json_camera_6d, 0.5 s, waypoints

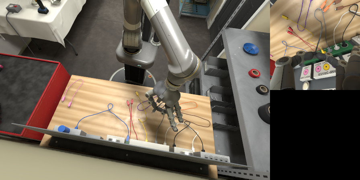R 103 89 646, -21 61 76, 75 60 -28, 6, tips 0 -17 157, 30 121 160, 0 13 159, -30 122 159. Base. Camera 1666, 3 -46 -89
{"arm": {"position": [0.103, 0.089, 0.646], "rotation": [0.632, -0.509, 0.584, 0.746, 0.603, -0.282], "gripper": 0.006, "thumb": [0.000, -0.017, 0.157], "index": [0.030, 0.121, 0.160], "middle": [0.000, 0.013, 0.159], "ring": [-0.030, 0.122, 0.159]}, "base": [0.000, 0.000, 0.000]}

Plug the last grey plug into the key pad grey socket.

{"arm": {"position": [0.293, 0.147, 0.616], "rotation": [0.217, -0.574, 0.789, 0.970, 0.218, -0.108], "gripper": 0.000, "thumb": [0.000, 0.003, 0.143], "index": [0.030, 0.123, 0.159], "middle": [0.000, -0.018, 0.135], "ring": [-0.030, 0.127, 0.154]}, "base": [0.000, 0.000, 0.000]}
